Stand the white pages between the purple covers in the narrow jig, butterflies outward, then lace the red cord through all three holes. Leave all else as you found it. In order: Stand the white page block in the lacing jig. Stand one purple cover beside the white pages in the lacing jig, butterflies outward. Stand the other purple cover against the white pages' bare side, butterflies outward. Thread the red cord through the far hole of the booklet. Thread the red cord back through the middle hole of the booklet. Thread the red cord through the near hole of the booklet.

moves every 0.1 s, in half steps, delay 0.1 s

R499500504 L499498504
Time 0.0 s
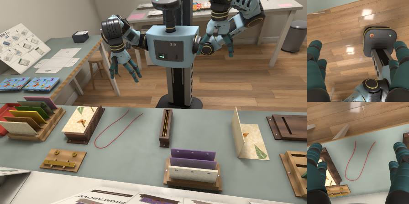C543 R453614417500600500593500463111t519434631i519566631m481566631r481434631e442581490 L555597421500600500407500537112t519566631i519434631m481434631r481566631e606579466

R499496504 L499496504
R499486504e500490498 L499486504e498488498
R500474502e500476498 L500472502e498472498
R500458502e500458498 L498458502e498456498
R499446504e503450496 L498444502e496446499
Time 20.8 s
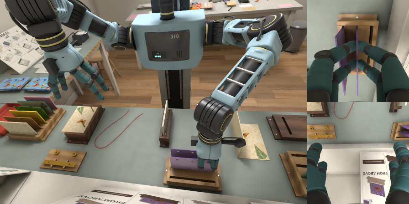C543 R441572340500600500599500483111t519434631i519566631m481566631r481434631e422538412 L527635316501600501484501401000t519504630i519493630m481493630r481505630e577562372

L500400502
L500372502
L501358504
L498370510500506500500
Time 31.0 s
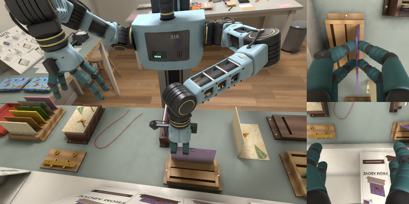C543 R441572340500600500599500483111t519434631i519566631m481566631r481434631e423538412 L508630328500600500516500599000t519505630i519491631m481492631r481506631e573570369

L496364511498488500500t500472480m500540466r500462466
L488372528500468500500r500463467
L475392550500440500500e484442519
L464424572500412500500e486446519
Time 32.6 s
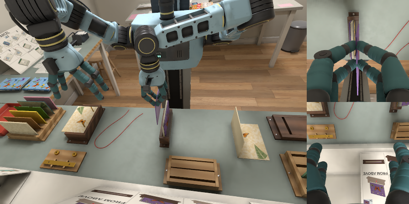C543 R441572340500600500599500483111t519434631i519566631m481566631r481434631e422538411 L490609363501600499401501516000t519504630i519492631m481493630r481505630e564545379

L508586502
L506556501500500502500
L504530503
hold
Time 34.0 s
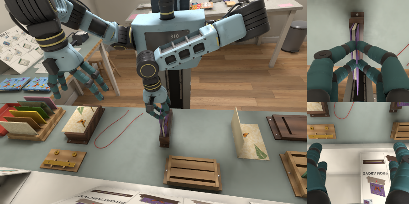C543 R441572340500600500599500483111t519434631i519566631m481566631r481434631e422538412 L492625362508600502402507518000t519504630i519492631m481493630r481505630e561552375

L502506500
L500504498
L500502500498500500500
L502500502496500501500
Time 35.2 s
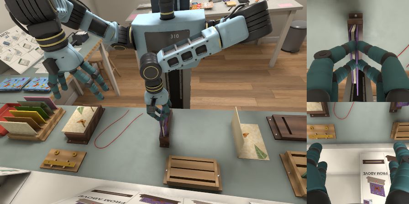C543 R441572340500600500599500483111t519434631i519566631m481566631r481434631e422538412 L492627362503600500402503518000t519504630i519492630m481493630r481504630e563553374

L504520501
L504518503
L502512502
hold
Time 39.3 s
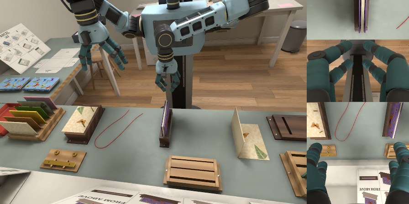C543 R452571376500600500599500484111t519434631i519566631m481566631r481434631e432538446 L503619398500600500401500517016t519516631i519484631m481484631r481516631e576550412

L498500498 B488501500
hold
hold
hold
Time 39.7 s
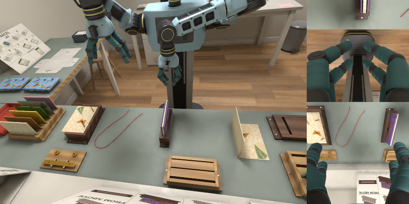C543 R453572383500600500599500484111t519434631i519566631m481566631r481434631e434538453 L504619405500600500401500517016t519516631i519484631m481484631r481516631e578550419

hold
hold
hold
hold
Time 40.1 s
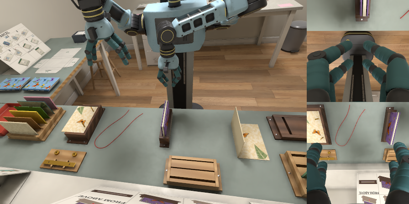C543 R453572382500600500599500484111t519434631i519566631m481566631r481434631e434538453 L504619405500600500401500517016t519516631i519484631m481484631r481516631e578550419

hold
hold
hold
hold
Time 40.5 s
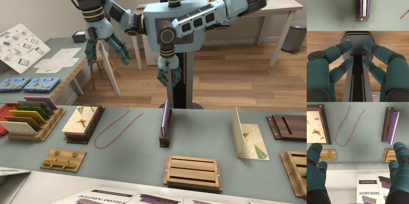C543 R453572382500600500599500484111t519434631i519566631m481566631r481434631e434538453 L504619404500600500401500517016t519516631i519484631m481484631r481516631e578550419

R501498504
hold
hold
hold
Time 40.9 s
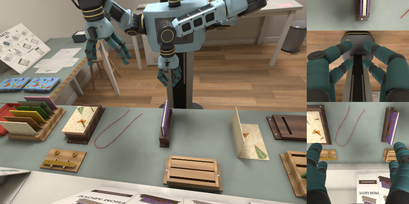C543 R453572382500600500599500484111t519434631i519566631m481566631r481434631e434538453 L504619404500600500401500517016t519516631i519484631m481484631r481516631e578550419

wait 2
Lt500502501i500498501m500498501r500502501
Lt500513503i500487503m500487503r500513503
Lt500530504i500470504m500469504r500530504
Lt500542500i500458501m500457501r500542500
Lt500536497i500462497m500461497r500539497
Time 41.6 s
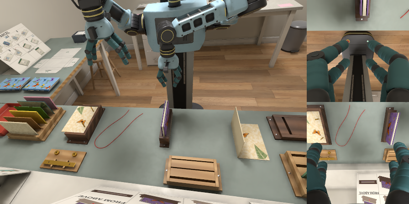C543 R453572382500600500599500484111t519434631i519566631m481566631r481434631e434538453 L504619404500600500401500517041t519529635i519472634m481473634r481527634e578550419

Lt500522495
Lt500509497
hold
hold
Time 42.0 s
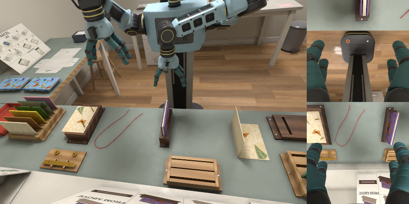C543 R453572382500600500599500484111t519434631i519566631m481566631r481434631e434538453 L504619404500600500401500517112t519565631i519436632m481436632r481565632e578550419

R494504489493502505500t500511500i500490500m500490500r500510500 Lt500489500i500510500m500510500r500490499
R486508470484504509500t500512500i500488500m500488500r500512500 Lt500488500i500512500m500512500r500488499
R470514437466508515500t500511500i500489500m500489500r500511500 Lt500489500i500511500m500511500
R457516405450510522500t500510499i500490499m500490499r500510499 Lt500489499i500510499m500510499r500490499
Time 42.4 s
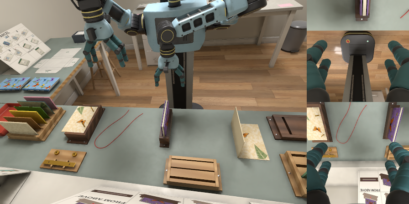C543 R452572380498600497599502483099t519443632i519559632m481559632r481441632e434538453 L504619404500600500401500517098t519557631i519442632m481441632r481559632e578550419

R446510380435510527500t500511498i500489499m500489499r500511499 Lt500489497i500510499m500510499r500488499
R442498367424506531500t500511494i500489496m500489496r500511496e482520490 Lt500488492i500511494m500511496r500488494
R448478360415498533500t500515485i500488488m500488488r500512488 Lt500483484i500512488m500512489r500487488
R458458360411492534500t500516483i500483482m500483482r500517482 Lt500485484i500517483m500517483r500483483
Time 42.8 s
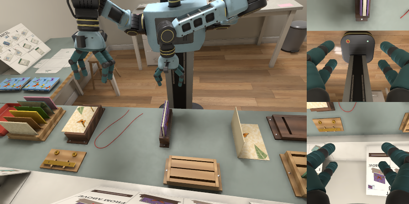C543 R443574359482591463597510476069t519458627i519544629m481544629r481456629e433540452 L504619404500600500401500517068t519541626i519456629m481456629r481543628e578550419

R476436364405482533500t500513486i500485484m500485484r500515484e478520495 Lt500489487i500514485m500515484r500486485
R496418374403472533500t500509491i500489488m500489488r500511488 Lt500492492i500511489m500511488r500489489
R527402391403458535500t500508496i500491493m500491493r500509493 Lt500492496i500508493m500508492r500491493
R554392411404446537500t500501500i500497499m500497499r500503499e472526498 Lt500490498i500508496m500508495r500492496
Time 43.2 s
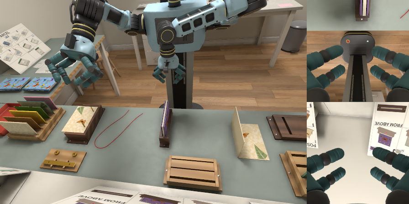C543 R438564336473557422596516478036t519475610i519527612m481527612r481473612e430543451 L504619404500600500401500517036t519525610i519473612m481472613r481527612e578550419

R587394439408434538500t500507496i500488494m500488494r500512494 Lt500494500i500509498m500509498r500491498
R611402466416426538500t500502499i500498499m500498499r500502499 Lt500495500i500508499m500508499r500494499
R631422499429418536500i500498499m500498499r500502499 Lr500495500
R642444524442416535500 Lt500498498i500503498m500502498r500497498
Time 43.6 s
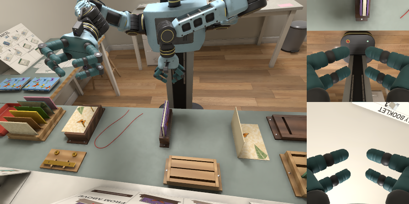C543 R451546324498509400595531501024t519480608i519520609m481520609r481480609e425547451 L504619404500600500401500517019t519517609i519482609m481482609r481518609e578550419

R645466547455414529500 Lt500495497i500506496m500506496r500493496
R644480565466414526500 Lt500500501i500501500m500501500r500499500
R636494582475414523500 Lt500501501
R627508594481414525500 Li500498502
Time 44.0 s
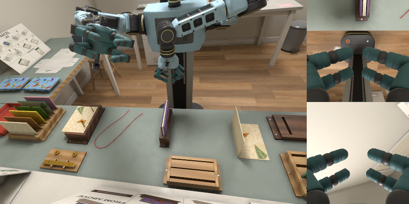C543 R473540330538490408583548529025t519479609i519521609m481521609r481479609e420556450 L504619404500600500401500517011t519514608i519486607m481486607r481514607e578550419

R613530606483418531500
R595554610486422538500
R575578612486428546500
R555592606489436551500
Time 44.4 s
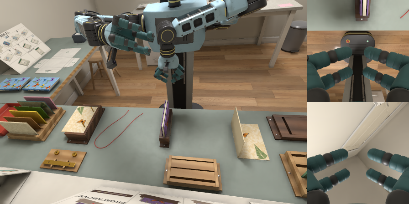C543 R494546348579494439549565557025t519479609i519521609m481521609r481479609e417560450 L504619404500600500401500517015t519516609i519484609m481484609r481516609e578550419

R533572576494454540500
R517542545
hold
hold
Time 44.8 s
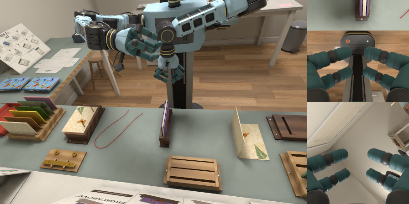C543 R500557359591509459521575563025t519479609i519521609m481521609r481479609e416560451 L504619404500600500401500517015t519516609i519484609m481484609r481516609e578550419

hold
hold
R502540531500486520500 L503500486496516501500
R500582557500472541500 L505504466493536503500
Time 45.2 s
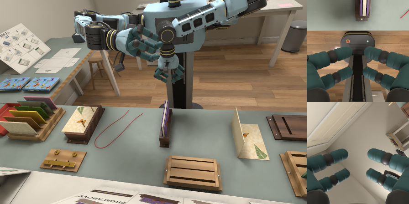C543 R500557360591510461519575564025t519479609i519521609m481521609r481479609e416559450 L504619404500600500401500517015t519516609i519484609m481484609r481516609e578550419

R490616576500462557500 L507508440489560506500
R477628579503460564500 L507512420484580507500
R460632573506464569500e503472513 L510514404481592510500
R445630568507470571500e507468514 L512516396481600512500
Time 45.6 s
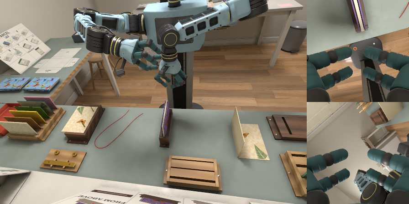C543 R498576371590537478485575564025t519479609i519521609m481521609r481479609e415558452 L505621394496600494413499549015t519516609i519484609m481484609r481516609e580553417

R428626560509476573500e509464514 L513516392482604517500
R413620553509480575500e508474512 L513518390486606519500
R398610546510486578500e502484509 L511518390487606522500
R385602539512490578500e497498505 L513522392489602522500
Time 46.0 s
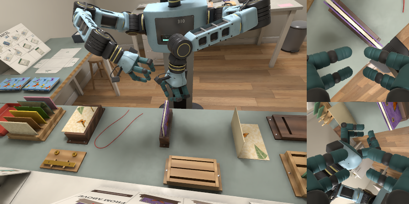C543 R486597381571570491449559563025t519479609i519521609m481521609r481479609e416553455 L506623377483598493455499589015t519516609i519484609m481484609r481516609e584562414

R374588535512498578500e491506506 L510534402492592529500
R367578531510502580500e489510506 L510550416495578532500
R363562528510508580500e489510506 L509568439496556536500
R368550525509512575500e491510504 L508580461498536538500
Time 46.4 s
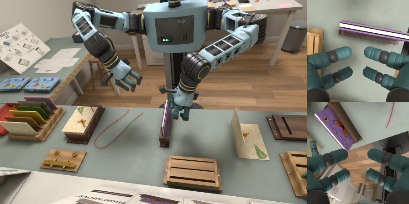C543 R465612387536593498429528565025t519479609i519521609m481521609r481479609e414553457 L507629361466594503504498600015t519516609i519484609m481484609r481516609e583573411

R396550519505512562500e493516496 L508578481501518535500
R430562514503510546500e498516489 L506564493501508527500
R472580506502506529500e505524478 L504540499501502516500
R502598502501504515500e504540470 L502520502
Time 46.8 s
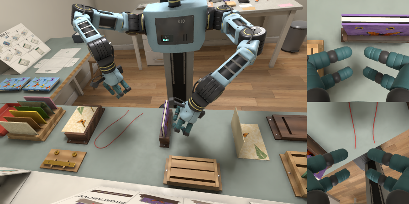C543 R448622390504600500429503570025t519479609i519521609m481521609r481479609e412555458 L507641357451587508516500599015t519516609i519484609m481484609r481516609e585585410

R520606500e505552464
R527610498e510550463
R529610498e516544463
R529608498
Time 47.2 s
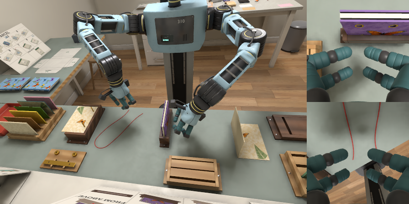C543 R450639389500600501429499571025t519479609i519521609m481521609r481479609e412562453 L507643357449585508516500599015t519516609i519484609m481484609r481516609e586587410

R527594499
R522574501
R514546503
hold
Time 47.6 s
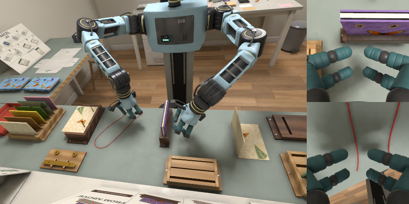C543 R454654389500600501429499571025t519479609i519521609m481521609r481479609e415568448 L507643357449585508516500599015t519516609i519484609m481484609r481516609e586587410

hold
R502500502
hold
hold
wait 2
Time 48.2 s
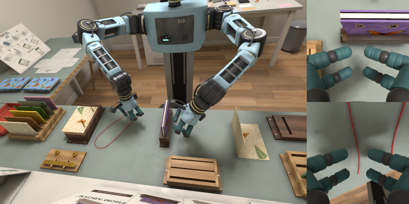C543 R455656389500600500429500571025t519479609i519521609m481521609r481479609e416569447 L507643357449585508516500599015t519516609i519484609m481484609r481516609e586587410

R500498500
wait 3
R500514500500492500500t500505500i500495500m500495500r500505500
R500530500500484500500
R500542498500480500500t500501500i500499500m500499500r500501500
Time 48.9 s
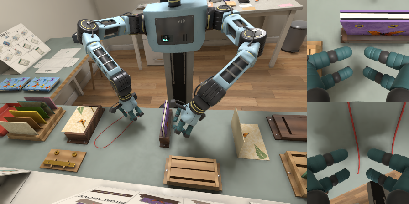C543 R455656388500600500429500571025t519479609i519521609m481521609r481479609e416570447 L507643357449585508516500599015t519516609i519484609m481484609r481516609e586587410

R500544498498482500500t500504497i500493496m500493496r500507496
R500540500498488500500t500501500i500499500m500499500r500501500e502534492
R500534502t500504498i500494497m500494497r500506497e499532496
R500522502t500506497i500492495m500492495r500508495e501526494
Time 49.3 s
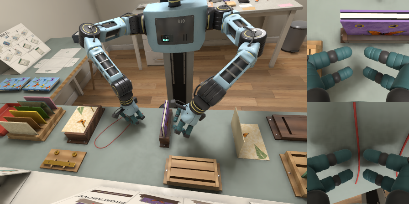C543 R455663388500600500422500562013t519485608i519515608m481515608r481485608e417574445 L507643357449585508516500599015t519516609i519484609m481484609r481516609e586587410

Rt500499501i500501501m500501501r500499501e500512498
hold
hold
Rt500497503i500504503m500504503
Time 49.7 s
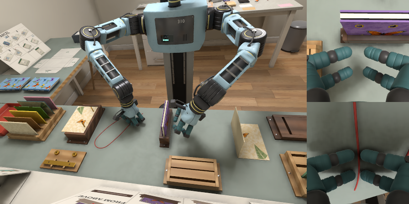C543 R455666388500600500421500562009t519487607i519512607m481512607r481488607e416576445 L507643357449585508516500599015t519516609i519484609m481484609r481516609e586587410

Rt500497502r500497502
Rt500503502i500497502m500497502r500503502
Rt500504501i500496501m500496501r500504501
hold
Rt500505500i500495500m500495500r500505500
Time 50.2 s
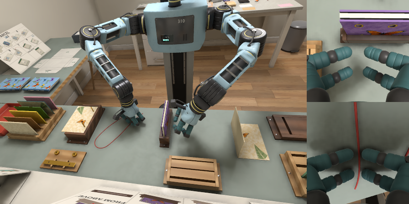C543 R455665387500600499421501562008t519488609i519512609m481512609r481488609e416576445 L507643357449585508516500599015t519516609i519484609m481484609r481516609e586587410

Rt500505501i500496501m500496501r500504501
Ri500496501m500496501r500504501
Rt500504501i500496501m500496501r500504501
Rt500505500i500495500m500495500r500505500
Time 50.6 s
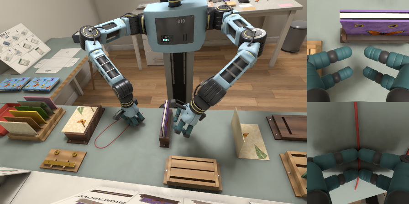C543 R455665387500600499421501562000t519493609i519507609m481507609r481493609e416576445 L507643357449585508516500599015t519516609i519484609m481484609r481516609e586587410

R499506504t500505500i500495500m500495500r500505500
Rt500505500i500495500m500495500r500505500
Rt500505499i500494499m500494499r500506499
hold
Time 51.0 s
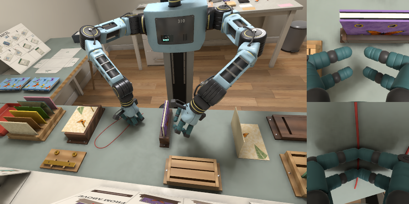C543 R455665387500600499421501562000t519495611i519507611m481506611r481494611e416576445 L507643357449585508516500599015t519516609i519484609m481484609r481516609e586587410

Rt500507493i500489491m500490491r500510491
Rt500513487i500482482m500482482r500518482
Rt500516483i500477475m500478475r500522475
hold
R502496502t500515485i500478477m500479477r500521477
